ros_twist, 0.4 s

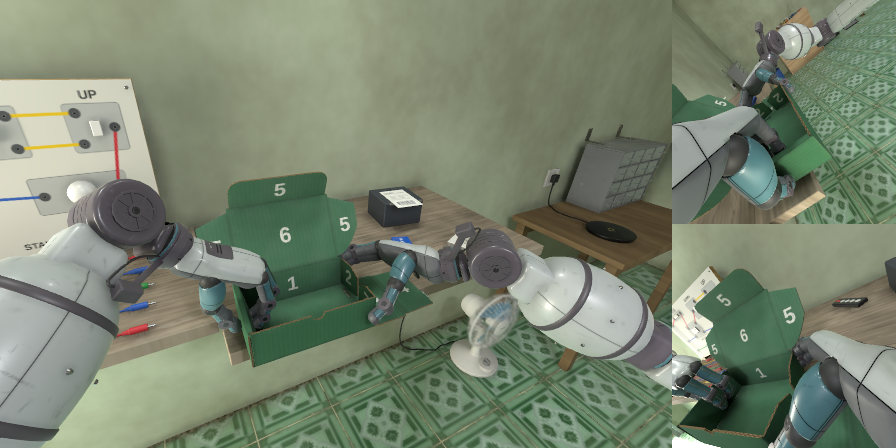R 879 -92 860, 0 89 -46, 100 -1 0, 119, tips 18 -18 148, 30 143 145, 7 136 152. L 889 108 855, 9 -7 -99, 1 100 -7, 14, tips 22 -42 151, 30 -76 153, 6 -77 153. Base. Camera 454 161 1250, 79 -40 -46, -44 -90 2

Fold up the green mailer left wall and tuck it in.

right_twist: {linear: {x: 0.000, y: 0.000, z: 0.000}, angular: {x: 0.00, y: 0.00, z: 0.00}}
right_gripper: {position: 0.119}
right_thumb: {thumb_x: 0.000, thumb_y: 0.000, thumb_z: 0.000}
right_index: {index_x: 0.000, index_y: 0.000, index_z: 0.000}
right_middle: {middle_x: 0.000, middle_y: 0.000, middle_z: 0.000}
left_twist: {linear: {x: -0.001, y: 0.002, z: 0.004}, angular: {x: -0.24, y: 0.00, z: 0.00}}
left_gripper: {position: 0.000}
left_thumb: {thumb_x: 0.003, thumb_y: -0.018, thumb_z: -0.005}
left_index: {index_x: 0.001, index_y: 0.012, index_z: -0.003}
left_middle: {middle_x: -0.002, middle_y: 0.006, middle_z: -0.002}
cmd_vel: {linear: {x: 0.000, y: 0.000}, angular: {z: 0.000}}
